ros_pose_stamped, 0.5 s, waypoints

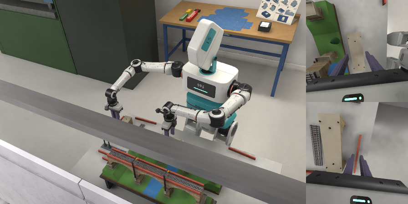R 450 -526 45, 0 0 -100, 16 -99 0, 21. L 398 -72 100, 0 -1 -100, -99 -17 0, 68. Base. Camera 1363 680 1444, -57 -51 -64, -62 78 -8
right_pose: {position: {x: 0.4500, y: -0.5260, z: 0.0450}, orientation: {x: -0.997, y: -0.082, z: 0.001, w: 0.000}}
right_gripper: {position: 0.0210}
left_pose: {position: {x: 0.3978, y: -0.0717, z: 0.1001}, orientation: {x: 0.765, y: -0.644, z: 0.002, w: 0.003}}
left_gripper: {position: 0.0678}
base: {forward: 0.0000, left: 0.0000, turn_left: 0.000}

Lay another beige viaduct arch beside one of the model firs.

right_pose: {position: {x: 0.4500, y: -0.5260, z: 0.0451}, orientation: {x: -0.997, y: -0.082, z: 0.000, w: 0.000}}
left_pose: {position: {x: 0.3981, y: -0.0715, z: 0.0710}, orientation: {x: 0.763, y: -0.646, z: 0.000, w: 0.001}}
base: {forward: 0.0000, left: 0.0000, turn_left: 0.001}
